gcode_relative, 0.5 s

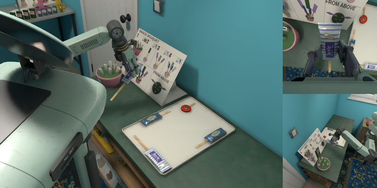R 735 -46 209, 22 -20 -95, -43 -90 9, 49. Base. Camera -305 -457 923, 75 26 -61, 33 -94 0

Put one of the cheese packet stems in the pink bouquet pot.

G91 G1 X49.1 Y117.4 Z55.7 A-11.4 B-10.7 C5.1 S39.6
